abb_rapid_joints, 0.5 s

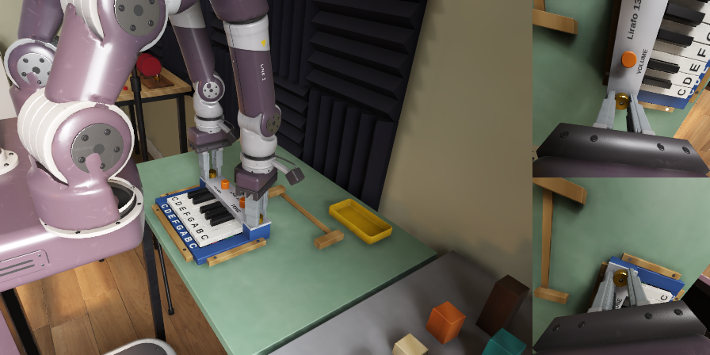R joints -14 27 31 108 -2 13 -106, 373 -112 58, 0 -1 -100, -85 -53 0, 23. L joints -15 21 41 102 0 16 108, 371 107 58, 0 0 -100, -100 -4 0, 23. Torso joints 699. Base. Camera 16 -668 541, 48 71 -50, 84 -54 5
T_ROB_R: MoveAbsJ [-13.9,27.0,31.4,108.4,-1.5,13.2,-106.5], vmax, fine, tool0;
T_ROB_R: g_MoveTo 23.3;
T_ROB_L: MoveAbsJ [-15.0,21.4,41.1,101.7,-0.5,15.9,107.6], vmax, fine, tool0;
T_ROB_L: g_MoveTo 23.3;
Set_torso [698.9];
Set_base [0.0,0.0,0.0];

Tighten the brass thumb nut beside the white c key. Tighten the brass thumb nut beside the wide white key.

T_ROB_R: MoveAbsJ [-13.5,26.8,33.0,106.9,-0.7,13.6,-42.0], vmax, fine, tool0;
T_ROB_R: g_MoveTo 12.1;
T_ROB_L: MoveAbsJ [-15.2,21.8,40.7,101.5,-0.7,16.4,42.8], vmax, fine, tool0;
T_ROB_L: g_MoveTo 12.3;
Set_base [0.1,-0.1,0.0];
